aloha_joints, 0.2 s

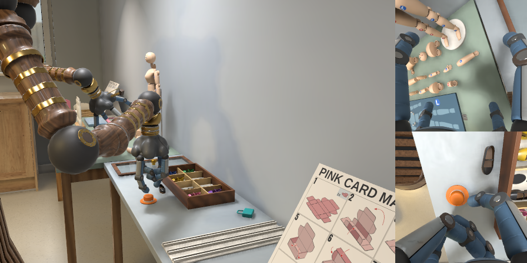R joints 59 40 -104 117 40 -102 104, 496 -122 61, 0 0 -100, 70 -71 0, 0, tips 0 35 115, 32 0 179, 0 -7 139, -32 0 178. L joints 107 69 -129 144 8 -81 165, 447 467 180, 52 35 -78, 45 -89 -10, 195, tips 0 110 179, 110 0 179, 0 -110 179, -110 0 179. Torso joints 461. Base. Camera 278 -1301 500, 30 93 -21, 95 -31 0
[1.868, 1.204, -2.255, 2.514, 0.135, -1.417, 2.881, 1.00, 0.000, 0.110, 0.179, 0.110, 0.000, 0.179, 0.000, -0.110, 0.179, -0.110, 0.000, 0.179, 1.030, 0.700, -1.815, 2.040, 0.694, -1.779, 1.820, 0.00, 0.000, 0.035, 0.115, 0.032, 0.000, 0.179, 0.000, -0.007, 0.139, -0.032, 0.000, 0.178, 0.461, 0.000, 0.000, 0.000]

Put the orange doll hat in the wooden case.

[1.868, 1.204, -2.255, 2.514, 0.135, -1.417, 2.881, 1.00, 0.000, 0.110, 0.179, 0.110, 0.000, 0.179, 0.000, -0.110, 0.179, -0.110, 0.000, 0.179, 1.033, 0.692, -1.832, 2.034, 0.679, -1.769, 1.823, 0.00, 0.000, 0.035, 0.121, 0.032, 0.000, 0.179, 0.000, -0.016, 0.128, -0.031, 0.000, 0.178, 0.461, 0.000, 0.000, 0.000]
